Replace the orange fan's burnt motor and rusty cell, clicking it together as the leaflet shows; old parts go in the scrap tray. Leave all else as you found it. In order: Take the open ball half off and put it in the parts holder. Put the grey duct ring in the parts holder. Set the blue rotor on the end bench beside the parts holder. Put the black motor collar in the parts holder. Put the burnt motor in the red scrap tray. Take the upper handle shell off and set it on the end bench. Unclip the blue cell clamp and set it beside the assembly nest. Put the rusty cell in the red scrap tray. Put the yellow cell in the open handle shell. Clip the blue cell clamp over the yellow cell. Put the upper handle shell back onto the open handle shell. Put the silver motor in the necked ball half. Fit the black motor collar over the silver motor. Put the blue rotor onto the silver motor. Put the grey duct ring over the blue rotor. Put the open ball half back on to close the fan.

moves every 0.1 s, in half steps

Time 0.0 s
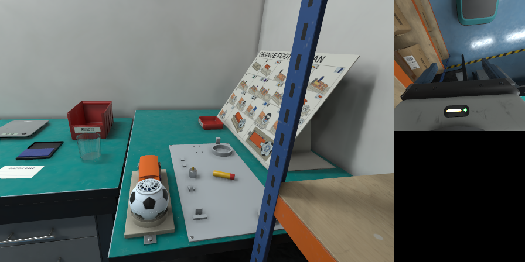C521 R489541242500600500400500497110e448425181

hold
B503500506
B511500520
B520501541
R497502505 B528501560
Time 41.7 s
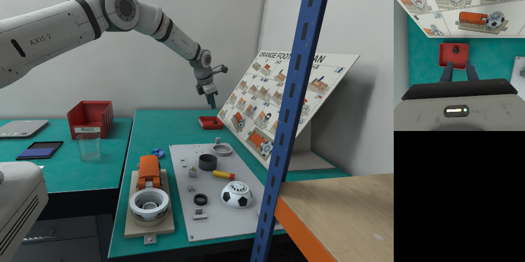C521 R522561491528587539535529411031e450478398

R463502405499534522500
R462502404498534520500
R462502404498534520500
R463502405498536520500
R463502405498536520500
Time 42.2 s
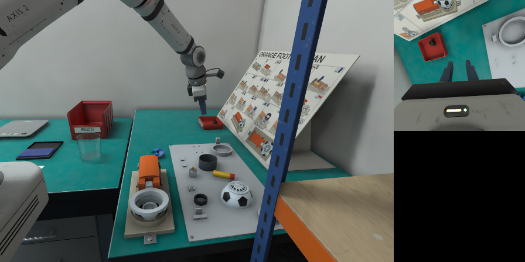C521 R511561464522593531497532405031e445459386

R461502406497536518500
R463502405497536518500
R463502405497536518500
R463502405496536517500
R463502405495536515500
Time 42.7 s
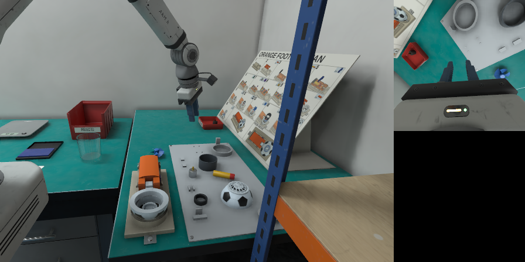C521 R501561439516596523462528412031e440447374

R463502405495536515500
R463502405495538515500
R463500405495538515500
R463500405494538513500
R463500405494538513500
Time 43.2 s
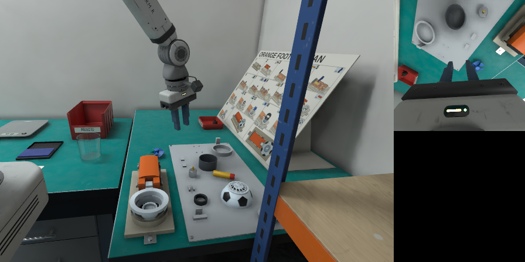C521 R491561415511598515432518429031e434439363

R463502405493536511500
R463502405493536511500
R462500404493538511500
R462500404492538510500
R461504406491538508500
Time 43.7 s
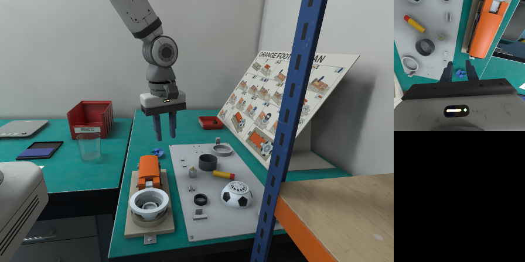C521 R482561390505600507411507456031e429432351

R462508408491538508500
R470514420491532508500
R479522443494524506500
R487524468495514503500
R494516487
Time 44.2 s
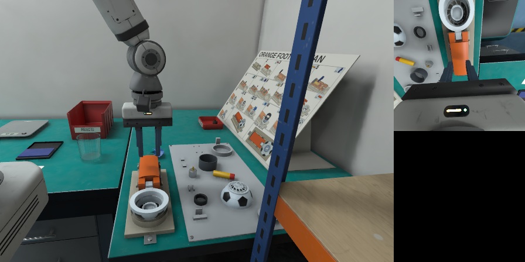C521 R475566372500600500402500480031e427431346

hold
R500502500500500500500
hold
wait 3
R500506500500500500532
R500514500
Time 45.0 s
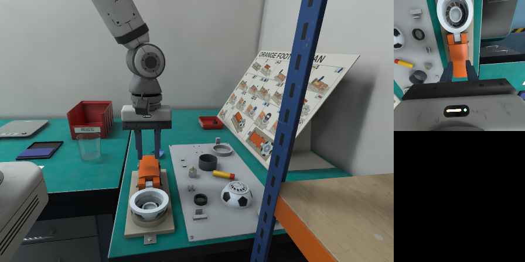C521 R474567372500600500402500480034e428431347

R500520500
R500518500
R500518500
R500518500
R500522500
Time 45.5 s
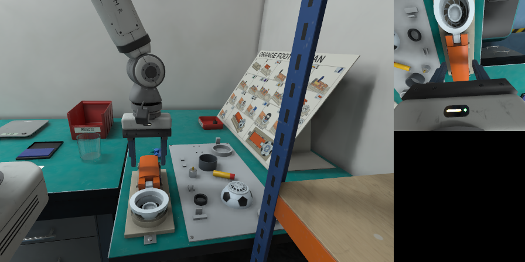C521 R474572372500600500402500480063e432433349

R500524500
R500522500
R500518500
R500510500
hold
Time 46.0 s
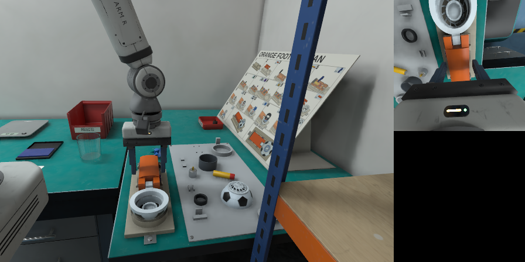C521 R474577372500600500402500480063e436436351

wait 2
R500500500500500500460
R500500500500500500460
R500500500500500500460
R500500500500500500460
R500500500500500500460
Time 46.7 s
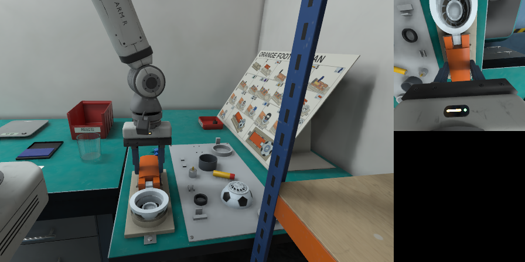C521 R474577372500600500402500480049e436436351

R500500500500500500490
R500498500500500500490
R500492500500500500490
R500488500
R499486498
R500490500
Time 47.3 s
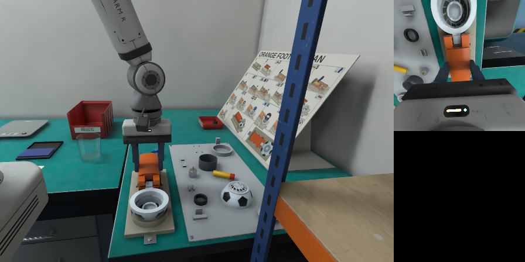C521 R474575372500600500402500480048e435435350

hold
R500498500
hold
hold
R499482503
R497464511
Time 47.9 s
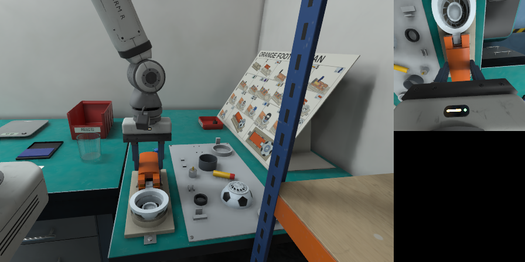C521 R474574372500600500402500480048e433434349

R493462537
R486476565
R482488589
R479496600
R478498605
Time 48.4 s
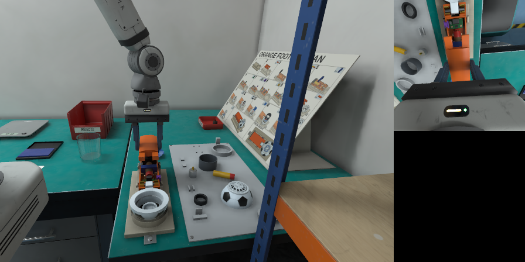C521 R471567389500600499402500480048e428433355

R479500607
R479500607
R479500607
R479500607
R478500605
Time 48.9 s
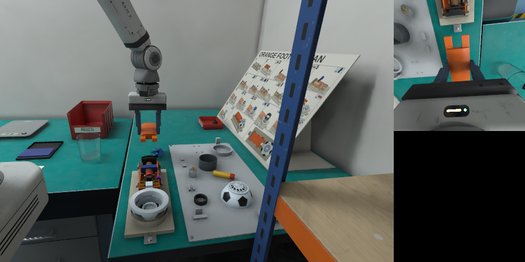C521 R465567417500600499402500480048e427438369

R480502604
R480506604
R480520601
R482536593
R487562571
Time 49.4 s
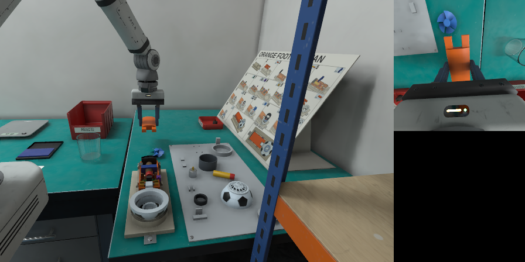C521 R460571443500600499402500480048e427448385

R491582546
R495580522
R497564507
R500542500
R502524499
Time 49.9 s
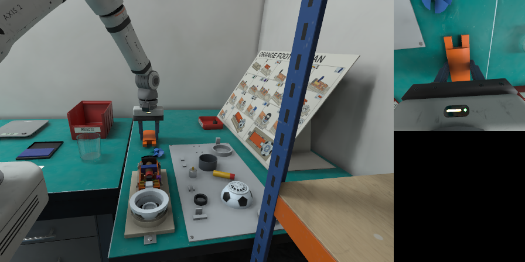C521 R458589449500600499402500480048e430459396

R502510499
hold
hold
R500500500500500500510
R500500500500500500509
hold
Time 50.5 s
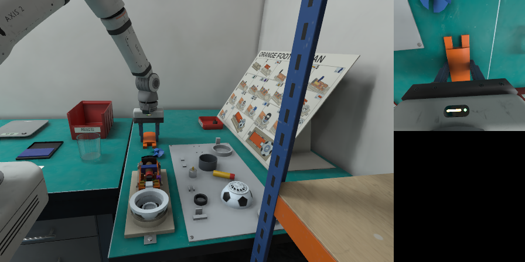C521 R459590449500600499402500480048e430460397

hold
R500494500
R501466497
R501434494
R505414481
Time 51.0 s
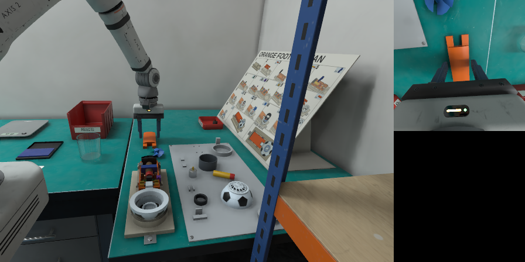C521 R459583449500600500402500480057e429456393

R507414463
R511436434
R517462412500500500500
R522484398
R522496395
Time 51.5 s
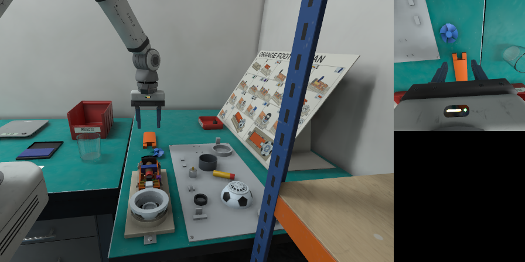C521 R462569431500600500402500480057e427443378

R521500393
R521500393
R523500392
R523500392
R521500393
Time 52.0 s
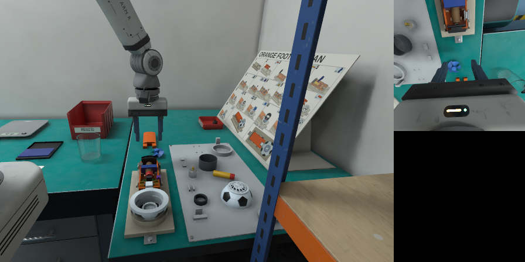C521 R468569403500600500402500480057e429436363

R521500393
R520506396
R518512404
R514522431
R509530457
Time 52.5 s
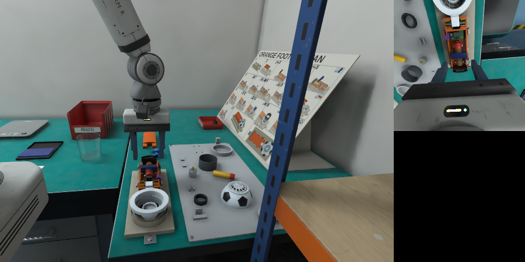C521 R473572379500600501402500480057e432434352

R506530482
R503522493
R500512500
hold
hold
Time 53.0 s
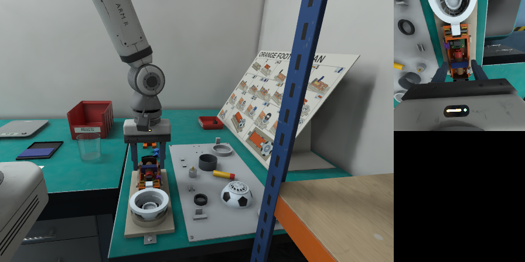C521 R473577376500600500402500480057e436436353

R500500500
R500500500500500500460
R500500500500500500460
R500500500500500500460
R500500500500500500460
R500500500500500500460
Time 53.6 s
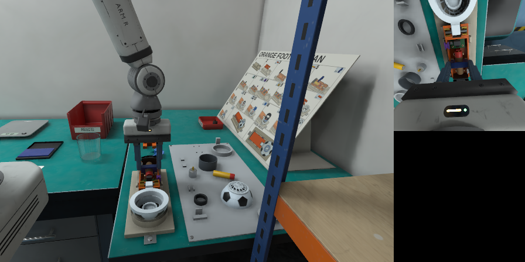C521 R473577376500600500402500480041e436436353

hold
R500498500
R500496500
R500490500
R500486500
R500488500
R500492500
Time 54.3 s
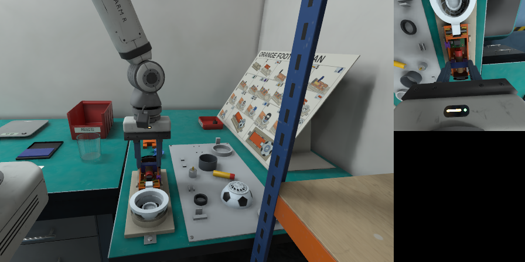C521 R473575376500600500402500480041e434435352

hold
hold
hold
R500480500
R498462504
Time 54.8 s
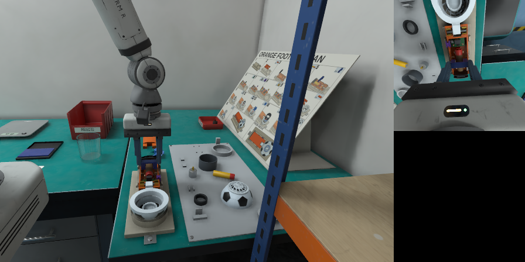C521 R474572376500600500402500480041e433434352

R495456522
R492466545
R488480573
R482494589
R481516591
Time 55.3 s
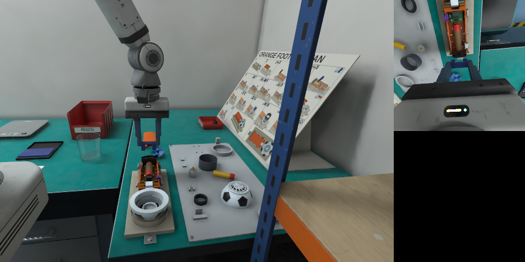C521 R470566392500600499402500480041e427433355

R484536580
R489562558
R493578535
R498576515
R500560504
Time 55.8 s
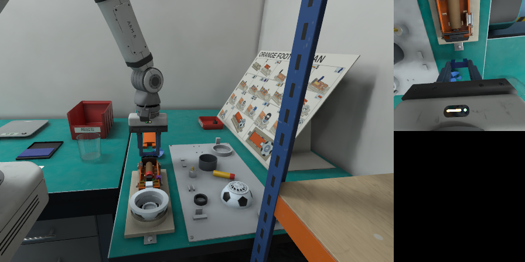C521 R468583403500600500402500480041e435442369

R500538500
R500522500
hold
hold
R500502500500500500510
R499502498500500500507
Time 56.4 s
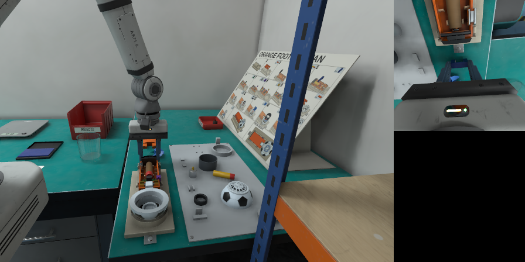C521 R468586403500600500402500480041e438445373

hold
R500500500
R500494500
R502466499
R501436494
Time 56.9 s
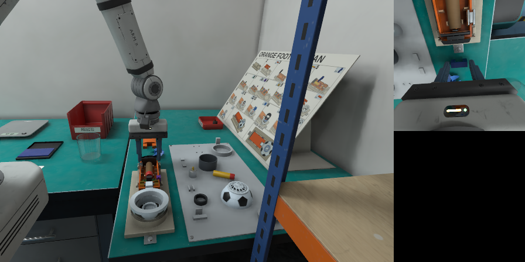C521 R468584403500600500402500480048e437444371

R504416479
R507418458
R514440431
R517466412
R518492407
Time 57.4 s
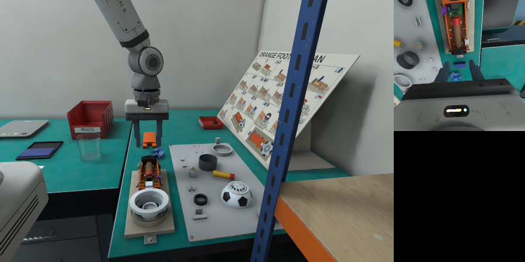C521 R471567390500600500402500480048e428433355

R518510414
R512524439
R505532466
R503528489
R502516496
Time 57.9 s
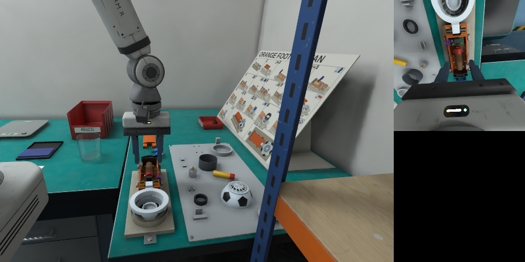C521 R473573377500600500402500480048e432434351

hold
R500502500
hold
hold
R500500500500500500472
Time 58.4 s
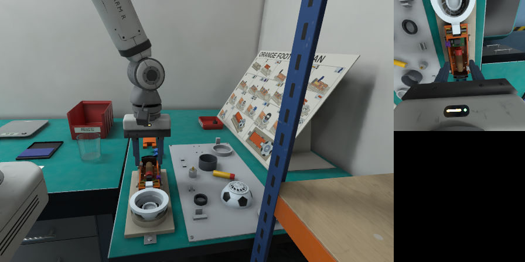C521 R473574376500600500402500480048e433434352

R500502500
R500508500
R500510500
R500510500
R500510500
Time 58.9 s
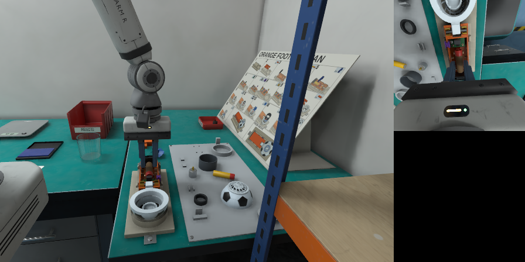C521 R473575376500600500402500480020e435435353

R500510500
R500510500
R500510500
R500510500
R500510500
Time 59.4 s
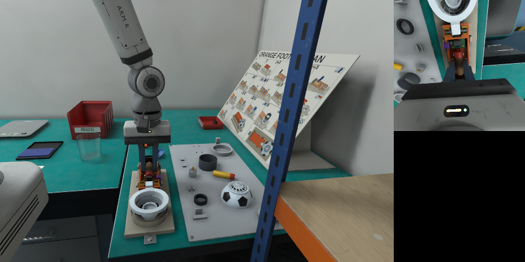C521 R473578376500600500402500480020e437437354

hold
hold
hold
R500500500500500500481
hold
hold
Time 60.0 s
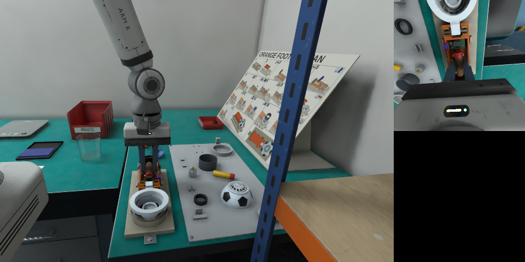C521 R473579376500600500402500480019e437437354

hold
hold
hold
R500492500
R500478500
R499464503500498500500
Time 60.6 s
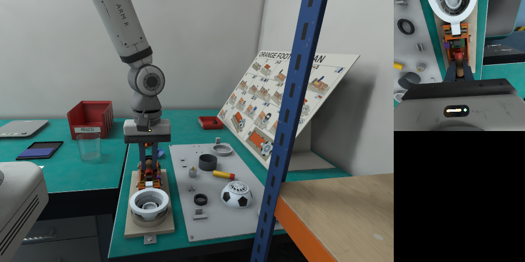C521 R473576376500600500402500480017e436436353

R501454506500496500500
R507456524503488498500
R518466552507478496500
R527480575507468493500
R529490585506464491500
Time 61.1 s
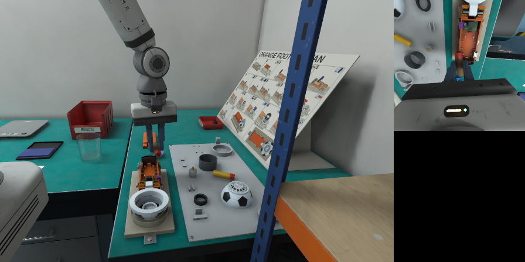C521 R477568388503600504407505462017e430433353

R530496587508464490500
R530498587508464490500
R531500589508464490500
R529500590508464490500
R528500588507464489500
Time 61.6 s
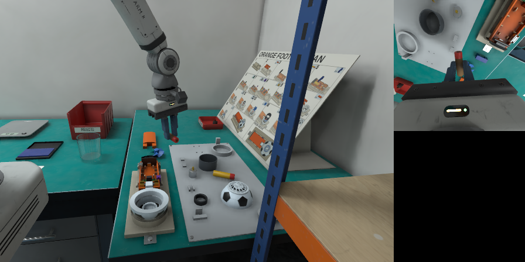C521 R485567411509599513425515435017e434438363

R530498587506464487500
R530498587506464487500
R530498587506464487500
R530498587507466484500
R531498589507466484500
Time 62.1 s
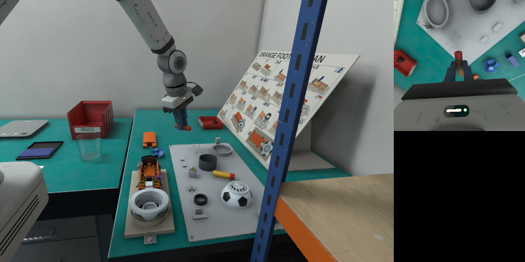C521 R493567434516596521452526416017e437445372

R530498587505464485500
R530498587502466485500
R530498587504466483500
R530498587503466482500
R530498587503466482500
